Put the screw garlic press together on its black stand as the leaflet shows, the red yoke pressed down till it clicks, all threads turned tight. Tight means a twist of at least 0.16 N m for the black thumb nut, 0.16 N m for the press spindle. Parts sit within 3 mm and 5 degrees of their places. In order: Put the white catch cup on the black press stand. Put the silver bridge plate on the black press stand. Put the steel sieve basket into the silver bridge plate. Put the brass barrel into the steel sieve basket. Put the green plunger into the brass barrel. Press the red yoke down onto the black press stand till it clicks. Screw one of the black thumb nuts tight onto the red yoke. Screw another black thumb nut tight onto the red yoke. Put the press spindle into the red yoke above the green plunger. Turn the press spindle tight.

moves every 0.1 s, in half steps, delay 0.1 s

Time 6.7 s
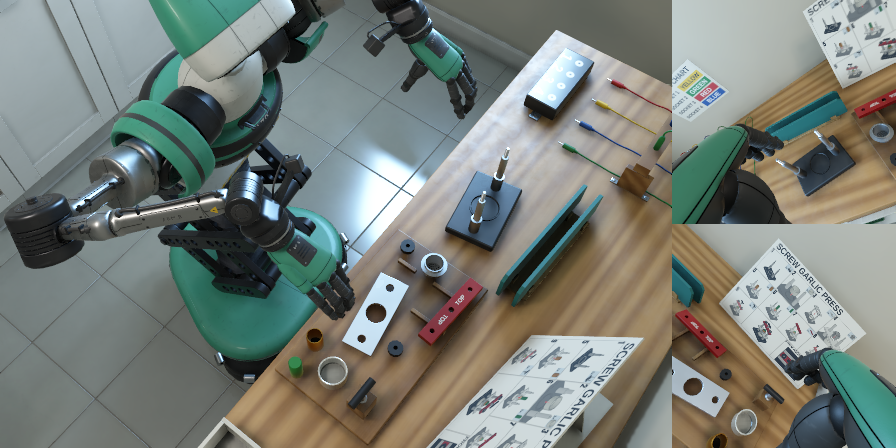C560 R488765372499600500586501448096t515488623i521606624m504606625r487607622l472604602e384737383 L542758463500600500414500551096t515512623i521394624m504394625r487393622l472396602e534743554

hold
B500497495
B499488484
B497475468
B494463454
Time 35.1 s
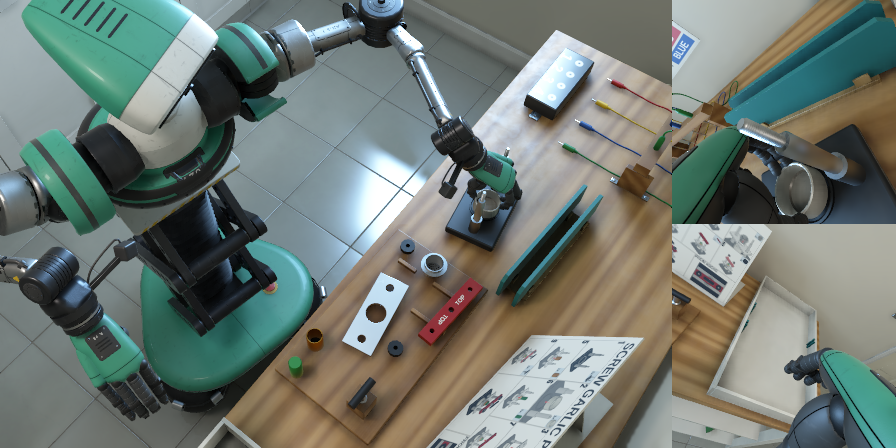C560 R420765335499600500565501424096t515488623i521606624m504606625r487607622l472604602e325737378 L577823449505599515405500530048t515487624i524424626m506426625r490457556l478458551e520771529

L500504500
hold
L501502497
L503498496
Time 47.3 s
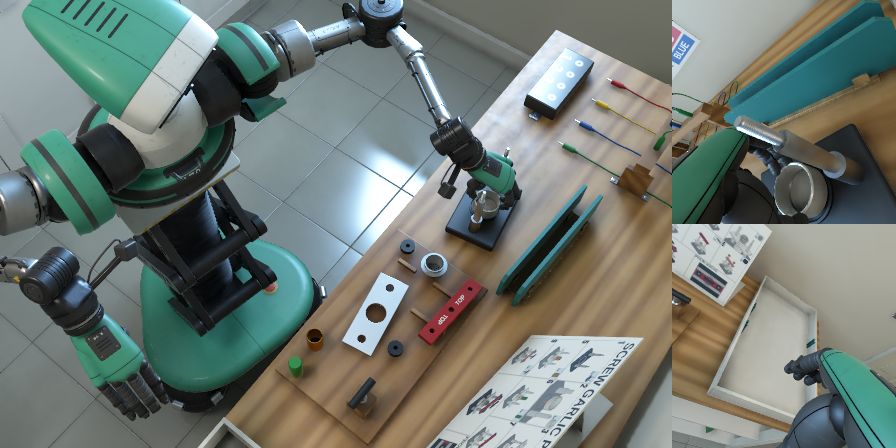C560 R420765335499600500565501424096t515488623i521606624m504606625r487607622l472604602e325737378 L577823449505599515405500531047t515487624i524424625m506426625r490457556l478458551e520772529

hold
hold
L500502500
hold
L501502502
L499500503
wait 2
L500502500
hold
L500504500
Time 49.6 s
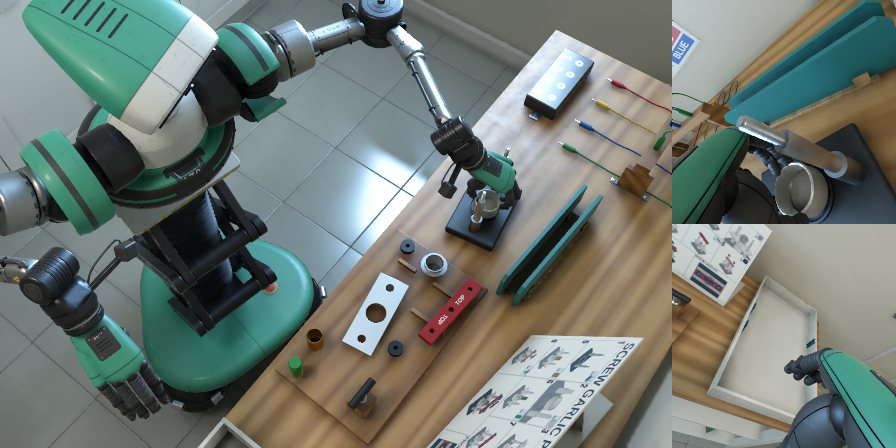C560 R420765335499600500565501424096t515488623i521606624m504606625r487607622l472604602e325737378 L577823449505599515405500531048t516488624i524424625m506426625r490457556l478458551e520772529

L500502500
L502502499
L504500498
L502500499
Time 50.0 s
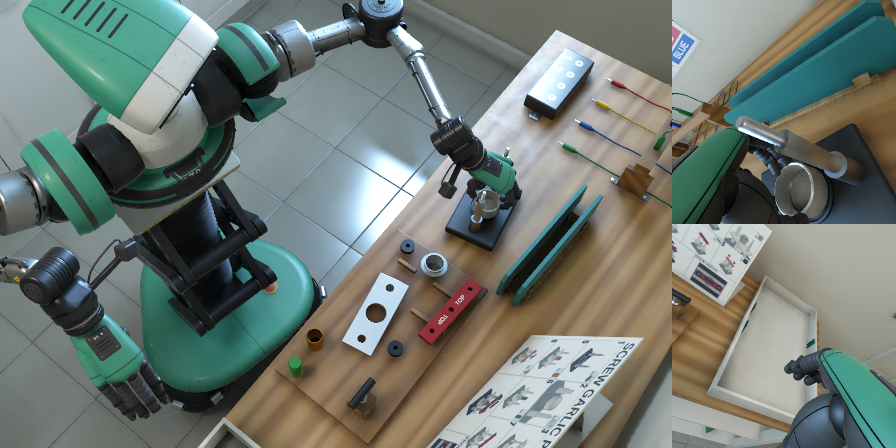C560 R420765335499600500565501424096t515488623i521606624m504606625r487607622l472604602e325737378 L577823449505599515405500531048t516488624i524424625m506426625r490457556l478458551e520772529

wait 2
L500502500
hold
L501502497
L501500497
L500500500
hold
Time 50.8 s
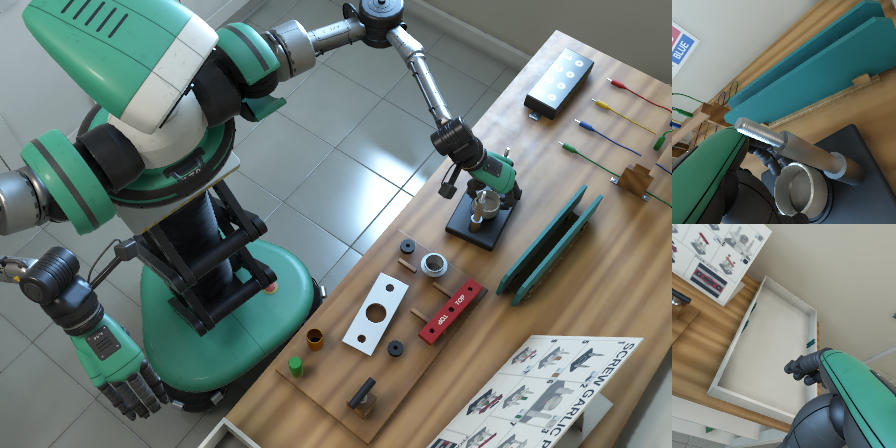C560 R420765335499600500565501424096t515488623i521606624m504606625r487607622l472604602e325737378 L577823449505599515405500531048t515488624i524424625m506426625r490457556l478458551e520772529

L500502500
L500504500
hold
L499500498
L498500501
hold
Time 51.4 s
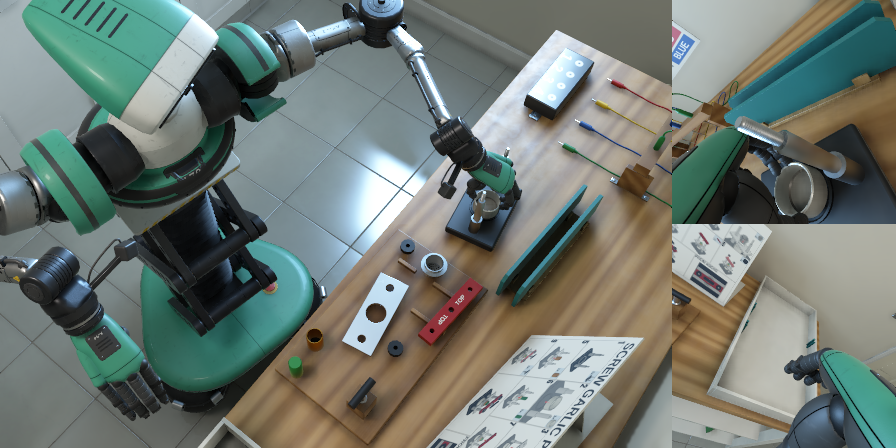C560 R420765335499600500565501424096t515488623i521606624m504606625r487607622l472604602e325737378 L577823449505599515405500531047t515487624i524424625m506426625r490457556l478458551e520772529

L499502503
L501504502
hold
L498504501
L499502503
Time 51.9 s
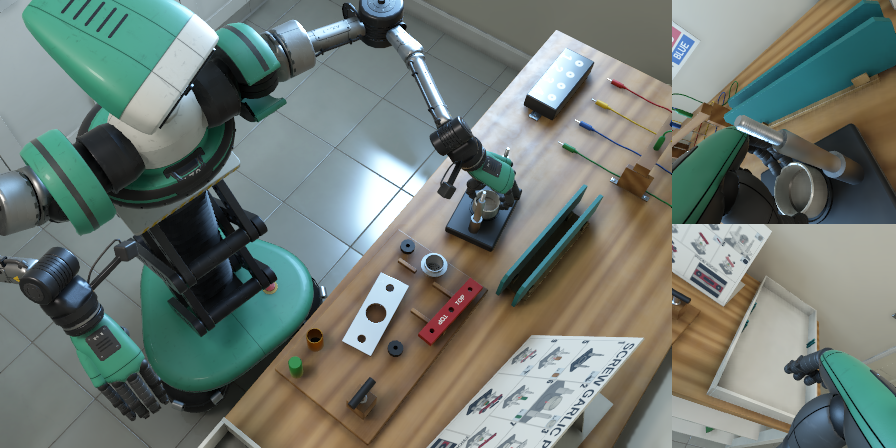C560 R420765335499600500565501424096t515488623i521606624m504606625r487607622l472604602e325737378 L577823449505599515405500531047t515487624i524424625m506426625r490457556l478458551e520772529

L502500504
L502502504
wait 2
L501504502
L501502502
L500500504
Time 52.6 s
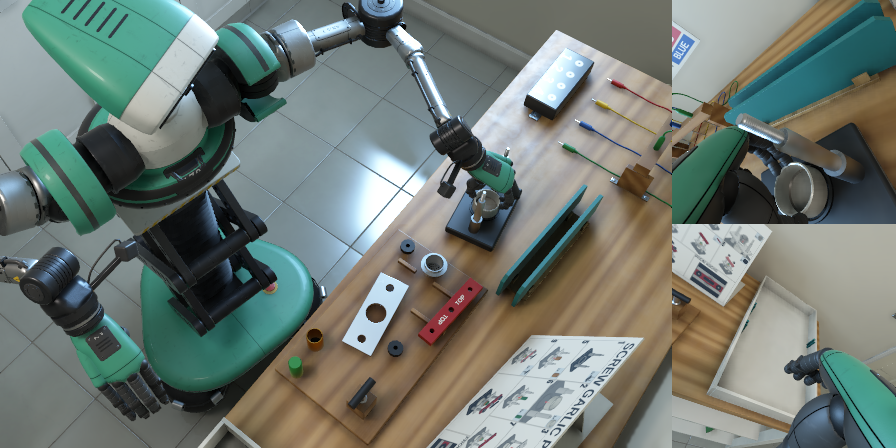C560 R420765335499600500565501424096t515488623i521606624m504606625r487607622l472604602e325737378 L577823449505599515405500531047t515487624i524424625m506426625r490457556l478458551e519772530

hold
L501502502
L500504500
hold
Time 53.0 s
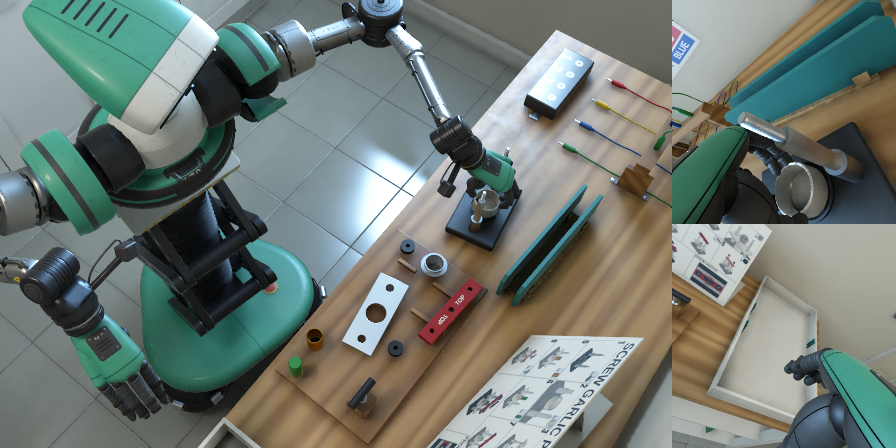C560 R420765335499600500565501424096t515488623i521606624m504606625r487607622l472604602e325737378 L577823449505599515405500531047t515487624i524424625m506426625r490457556l478458551e519772530

L501506502
L502504504i498510499m500508498
L502500504
L501502502
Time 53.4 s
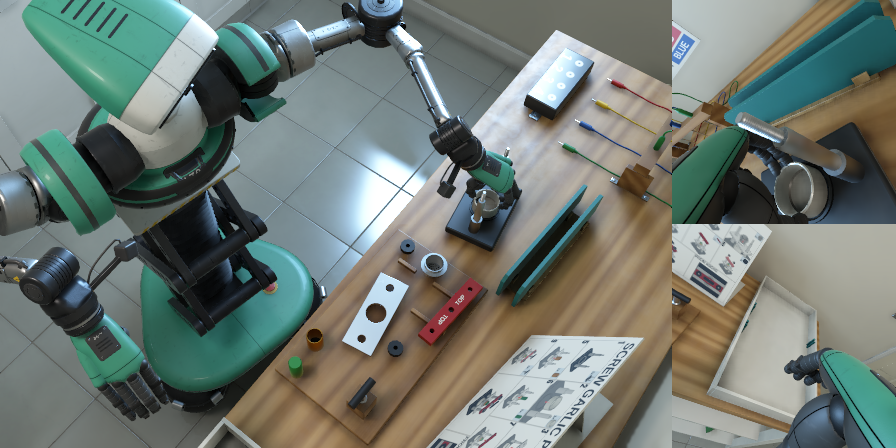C560 R420765335499600500565501424096t515488623i521606624m504606625r487607622l472604602e325737378 L577823450505599515405500531047t515487624i524424625m506426625r490457556l478458551e519772530

hold
hold
hold
hold
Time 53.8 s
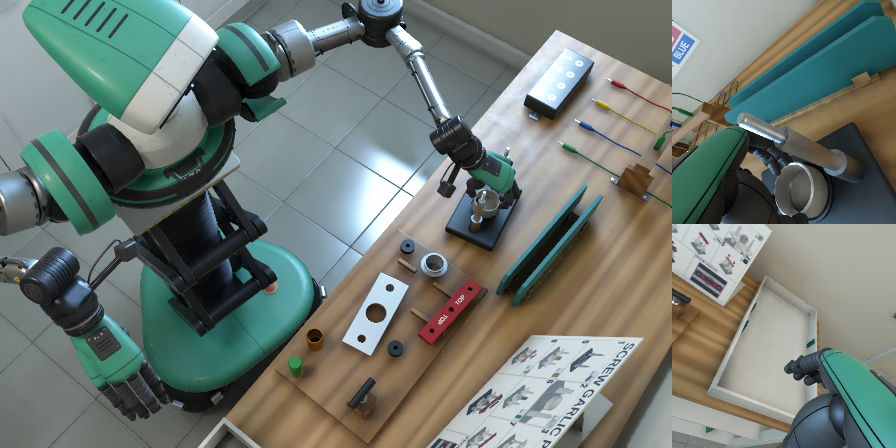C560 R420765335499600500565501424096t515488623i521606624m504606625r487607622l472604602e325737378 L577823449505599515405500531047t515487624i524424626m506426625r490457556l478458551e519772530

L504502503
L504500503
hold
L500502500
hold
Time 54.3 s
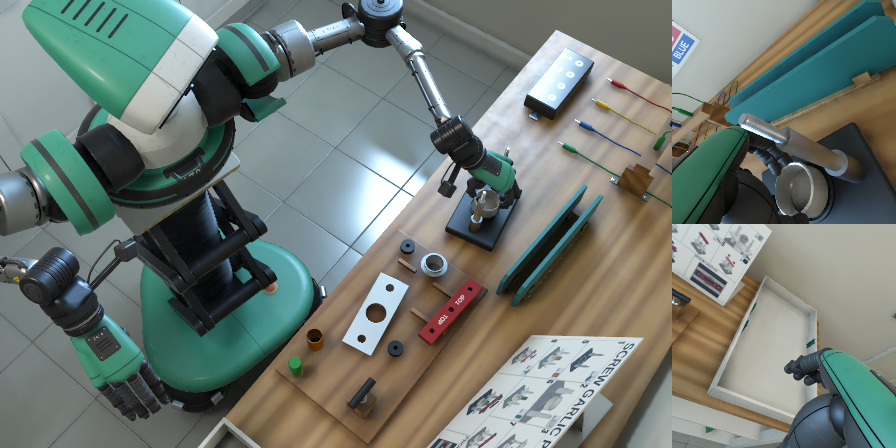C560 R420765335499600500565501424096t515488623i521606624m504606625r487607622l472604602e325737378 L577823450505599515405500531047t516487624i524424626m506426625r490457556l478458551e519772530

L500504500
L501504502
L505502502
L508500503t499480497
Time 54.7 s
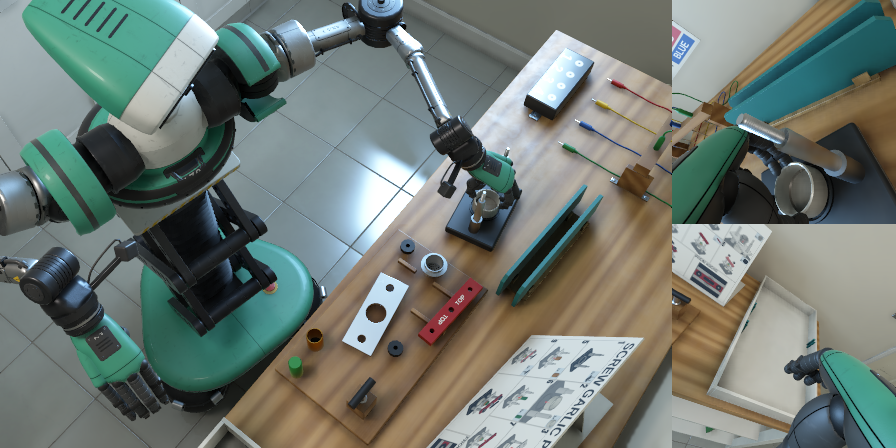C560 R420765335499600500565501424096t515488623i521606624m504606625r487607622l472604602e325737378 L577823449505599515405500531047t515487624i524424626m506426625r490457556l478458551e519772530

hold
L507498501
L504498498
L502500499
